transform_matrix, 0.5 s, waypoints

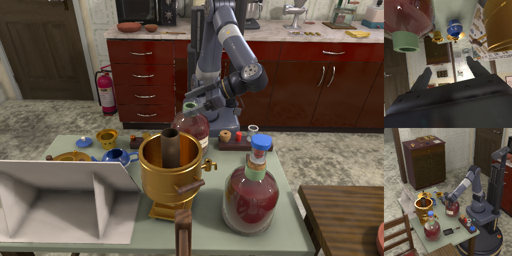R 445 -72 265, -10 -88 -47, 99 -4 -13, 89. Base. Camera 1191 -64 672, -83 1 -56, 0 100 1
matrix: -0.096 0.991 -0.097 0.445 0.479 -0.040 -0.877 -0.072 -0.873 -0.131 -0.470 0.265; gripper: 0.089
base: 0.000 0.000 0.000

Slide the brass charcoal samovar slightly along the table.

matrix: 0.562 0.826 0.051 0.500 0.639 -0.394 -0.661 -0.061 -0.526 0.404 -0.749 0.282; gripper: 0.069
base: 0.000 0.000 -0.001
